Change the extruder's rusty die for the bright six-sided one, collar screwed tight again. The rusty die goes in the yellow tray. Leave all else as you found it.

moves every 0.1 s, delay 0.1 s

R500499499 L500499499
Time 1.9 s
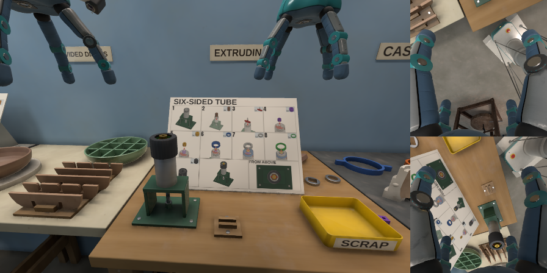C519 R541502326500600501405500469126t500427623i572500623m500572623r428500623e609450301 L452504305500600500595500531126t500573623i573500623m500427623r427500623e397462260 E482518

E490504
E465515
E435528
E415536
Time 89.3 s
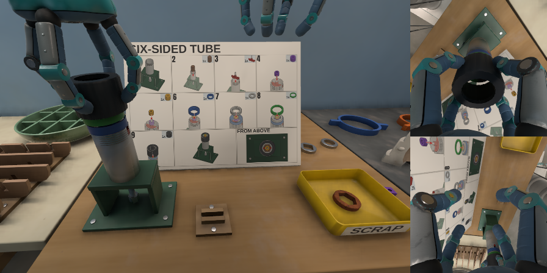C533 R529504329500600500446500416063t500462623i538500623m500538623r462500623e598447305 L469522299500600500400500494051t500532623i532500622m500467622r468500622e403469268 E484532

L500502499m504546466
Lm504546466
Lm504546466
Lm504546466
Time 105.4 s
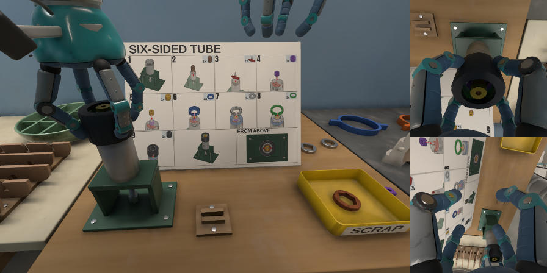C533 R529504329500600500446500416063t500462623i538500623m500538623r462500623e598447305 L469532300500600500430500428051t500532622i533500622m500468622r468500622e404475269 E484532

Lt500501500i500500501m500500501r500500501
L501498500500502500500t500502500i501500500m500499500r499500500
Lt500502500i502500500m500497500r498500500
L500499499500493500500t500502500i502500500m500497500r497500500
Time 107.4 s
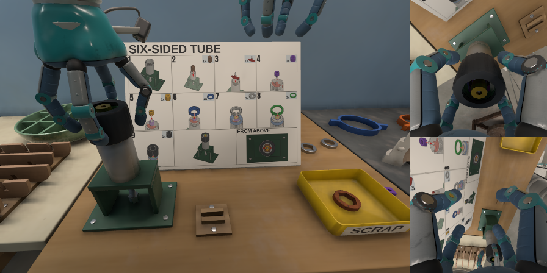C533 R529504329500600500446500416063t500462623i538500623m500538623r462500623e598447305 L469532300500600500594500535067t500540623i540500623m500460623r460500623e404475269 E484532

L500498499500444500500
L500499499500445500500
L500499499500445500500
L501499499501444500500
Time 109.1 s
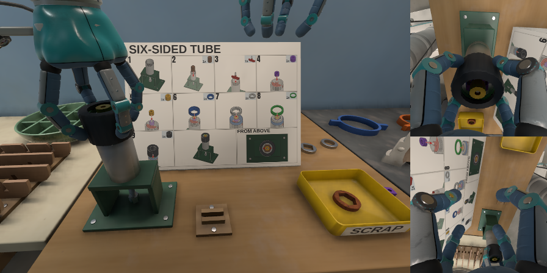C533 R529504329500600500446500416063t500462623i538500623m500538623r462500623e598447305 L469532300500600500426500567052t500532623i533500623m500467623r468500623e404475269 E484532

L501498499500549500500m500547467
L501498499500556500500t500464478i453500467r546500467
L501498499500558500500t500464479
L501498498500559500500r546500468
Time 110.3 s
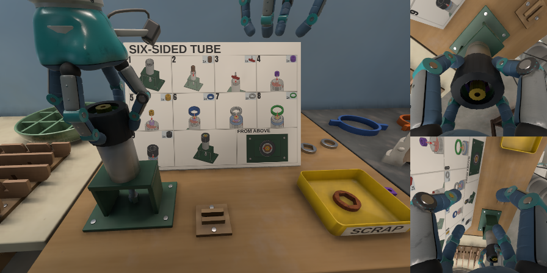C533 R529504329500600500446500416063t500462623i538500623m500538623r462500623e598447305 L470532299500600500600500505051t500531623i533500623m500467623r468500622e404475269 E484532

L500498499499558500500
L500498499500552500500
L500498499500543500500
L500498499500533500500
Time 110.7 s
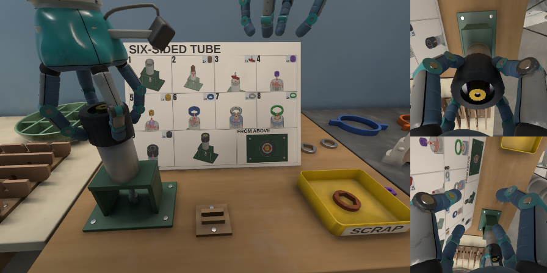C533 R529504329500600500446500416063t500462623i538500623m500538623r462500623e598447305 L469533299500600500565500424051t500531623i533500623m500467623r468500622e404475269 E484532

L501498499500524500500
L501498499500519500500
L501498499499518500500
L501498499499516500500
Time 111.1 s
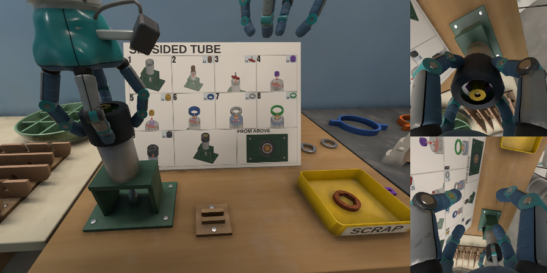C533 R529504329500600500446500416063t500462623i538500623m500538623r462500623e598447305 L469533299500600500536500407051t500531623i533500622m500467623r468500622e403475269 E484532

L501498499500512500500
L501498499500509500500
L500499499500499500500
hold
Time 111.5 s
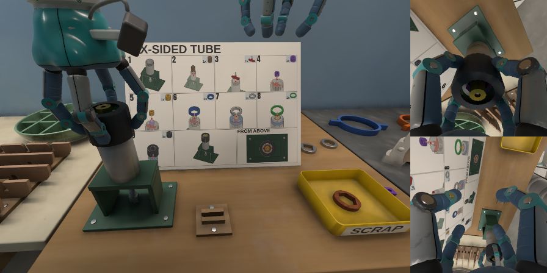C533 R529504329500600500446500416063t500462623i538500623m500538623r462500623e598447305 L469533299500600500524500403051t500531623i533500622m500467622r468500622e403475268 E484532

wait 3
Lt500472487i461500479m500539479r538500479
L501498499t500490497i485500496m500515496r515500496
Lt500501500i501500500m500499500r499500500
L501497499t500502500i502500500m500498500r498500500
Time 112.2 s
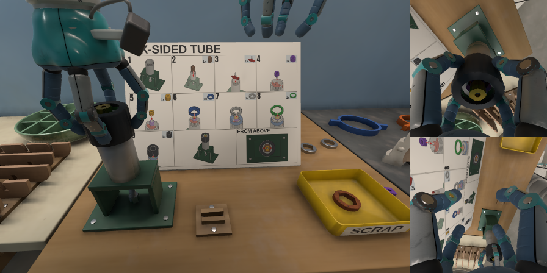C533 R529504329500600500446500416063t500462623i538500623m500538623r462500623e598447305 L469532299500600500527500404053t500532623i533500623m500466623r467500623e403475268 E484532

L501490499t500503500i503500500m500497500r498500500
L501479499t500503500i503500500m500497500r497500500
L500468499500500501500t500512500i511500500m500489500r488500500
L500461499t500514500i513500500m500488500r483500499
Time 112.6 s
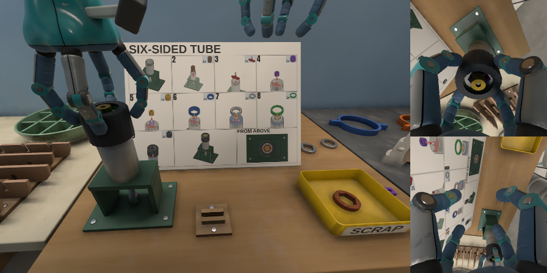C533 R529504329500600500446500416063t500462623i538500623m500538623r462500623e598447305 L469527299500600500526500404060t500536623i537500623m500462623r464500623e403473268 E484532

L500458499r488500500
L500458499r494500500
L500465499r499500500
L501474499
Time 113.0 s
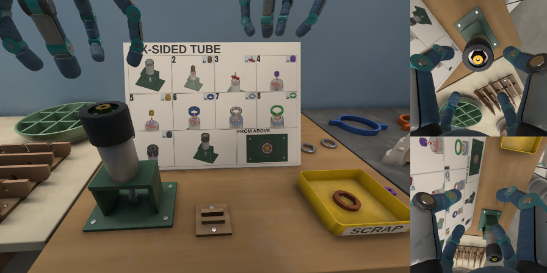C533 R529504329500600500446500416063t500462623i538500623m500538623r462500623e598447305 L469510299499600500526500404084t500549623i548500623m500452623r450500623e404463268 E484532

L501486499
hold
L500499499
hold
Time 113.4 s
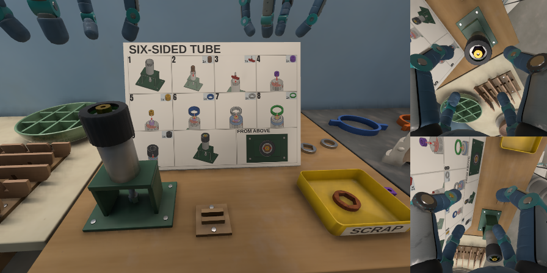C533 R529504329500600500446500416063t500462623i538500623m500538623r462500623e598447305 L469505299499600500526500404084t500549623i549500623m500451623r451500623e405460268 E484532

hold
hold
hold
hold
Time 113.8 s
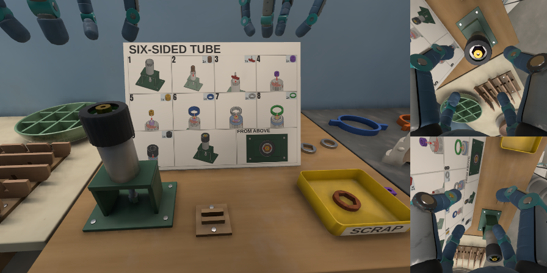C533 R529504329500600500446500416063t500462623i538500623m500538623r462500623e598447305 L469505299499600500526500404084t500549623i549500623m500451623r451500623e405460268 E484532

hold
hold
hold
hold
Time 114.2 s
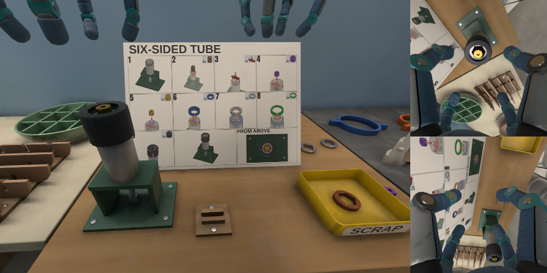C533 R529504329500600500446500416063t500462623i538500623m500538623r462500623e598447305 L469505299499600500526500404084t500549623i549500623m500451623r451500623e405460268 E484532

done
